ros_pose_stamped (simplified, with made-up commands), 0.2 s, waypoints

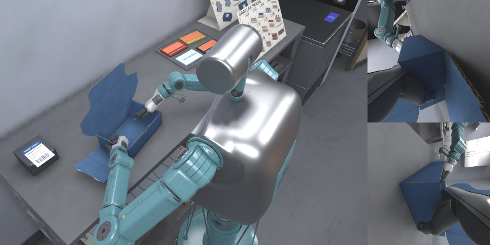R 516 -87 38, 64 8 -76, -4 100 7, 40, tips 15 22 124, 21 79 125, 4 74 125. L 514 147 40, 85 4 -52, -8 100 -4, 0, tips 12 -39 124, 21 -50 126, 5 -52 124. Base. Camera -160 666 1040, 35 -58 -73, -85 -53 2
right_pose: {position: {x: 0.5158, y: -0.0873, z: 0.0382}, orientation: {x: -0.009, y: 0.939, z: 0.038, w: 0.341}}
right_gripper: {position: 0.0395}
right_thumb: {thumb_x: 0.0154, thumb_y: 0.0220, thumb_z: 0.1243}
right_index: {index_x: 0.0207, index_y: 0.0791, index_z: 0.1254}
right_middle: {middle_x: 0.0039, middle_y: 0.0740, middle_z: 0.1252}
left_pose: {position: {x: 0.5142, y: 0.1469, z: 0.0404}, orientation: {x: -0.043, y: 0.871, z: 0.001, w: 0.489}}
left_gripper: {position: 0.0000}
left_thumb: {thumb_x: 0.0119, thumb_y: -0.0389, thumb_z: 0.1243}
left_index: {index_x: 0.0213, index_y: -0.0503, index_z: 0.1256}
left_middle: {middle_x: 0.0049, middle_y: -0.0516, middle_z: 0.1236}
base: {forward: 0.0000, left: 0.0000, turn_left: 0.000}

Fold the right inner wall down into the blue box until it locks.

right_pose: {position: {x: 0.5179, y: -0.0905, z: 0.0372}, orientation: {x: -0.008, y: 0.939, z: 0.029, w: 0.342}}
right_gripper: {position: 0.0377}
right_thumb: {thumb_x: 0.0154, thumb_y: 0.0242, thumb_z: 0.1243}
right_index: {index_x: 0.0217, index_y: 0.0790, index_z: 0.1254}
right_middle: {middle_x: 0.0039, middle_y: 0.0751, middle_z: 0.1250}
left_pose: {position: {x: 0.5138, y: 0.1480, z: 0.0313}, orientation: {x: -0.040, y: 0.866, z: 0.003, w: 0.498}}
left_thumb: {thumb_x: 0.0189, thumb_y: -0.0699, thumb_z: 0.1103}
left_index: {index_x: 0.0186, index_y: -0.0294, index_z: 0.1153}
left_middle: {middle_x: 0.0050, middle_y: -0.0451, middle_z: 0.1202}
base: {forward: 0.0000, left: -0.0001, turn_left: 0.000}
